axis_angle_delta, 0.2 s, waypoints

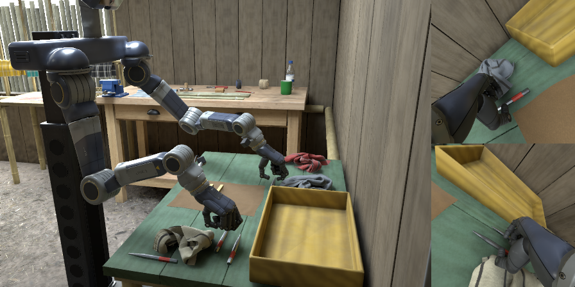R 544 -272 34, 0 0 -100, 100 -4 0, 12, tips 17 28 106, 17 66 108, 6 43 74, -10 40 66, -21 39 60. L 639 125 25, 0 0 -100, -100 3 0, 12, tips 17 -28 107, 17 -66 108, 6 -44 74, -10 -40 66, -21 -39 60. Base. Camera 776 -1149 580, -26 92 -30, 97 26 -2

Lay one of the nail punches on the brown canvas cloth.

right position: 0.0 0.0 -0.3; gripper: 1.2; thumb: 0.0 0.0 0.0; index: 0.0 0.0 0.0; middle: 0.0 0.0 0.0; ring: 0.0 0.0 0.0; little: 0.0 0.0 0.0
left position: 0.0 0.0 -0.2; gripper: 1.3; thumb: 0.0 0.0 0.0; index: -0.1 0.0 0.0; middle: 0.0 0.0 0.0; ring: -0.1 0.0 0.0; little: 0.0 0.0 -0.1
base: 0.0 0.0 0.0
